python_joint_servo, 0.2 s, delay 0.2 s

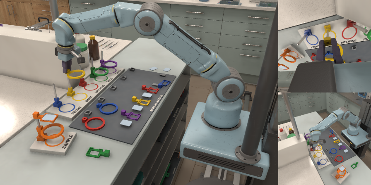R joints -20 45 -9 59 -17 78 -9, 707 176 1047, 18 1 -98, -2 -100 -2, 16. Torso joints 504. Camera 20 972 1529, 34 -79 -51, -92 -39 -2
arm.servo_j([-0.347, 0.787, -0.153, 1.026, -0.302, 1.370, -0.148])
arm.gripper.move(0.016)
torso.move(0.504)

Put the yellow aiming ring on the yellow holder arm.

arm.servo_j([-0.349, 0.808, -0.146, 1.112, -0.262, 1.236, -0.100])
arm.gripper.move(0.000)
